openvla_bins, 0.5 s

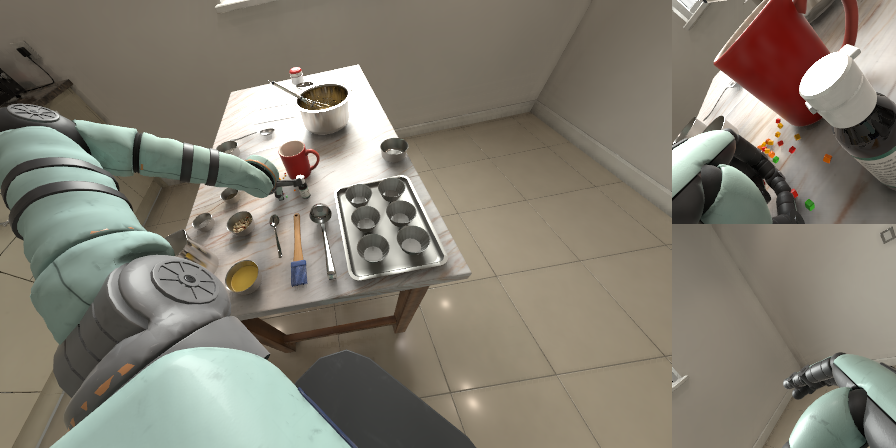R 193 -215 142, -32 -55 77, 93 -32 17, 81, tips 13 -10 103, 18 89 104, 3 90 105. L -166 -85 684, 12 54 83, 31 77 -55, 0, tips 15 -35 88, 16 -44 89, 5 -37 59. Head 38 43. Camera 1271, -14 -58 -80

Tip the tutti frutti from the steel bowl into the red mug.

128 128 128 128 128 128 255 128 128 128 128 128 128 128 128 128 128 128 128 128 128 128 0 126 140 136 126 117 134 128 128 131 128 128
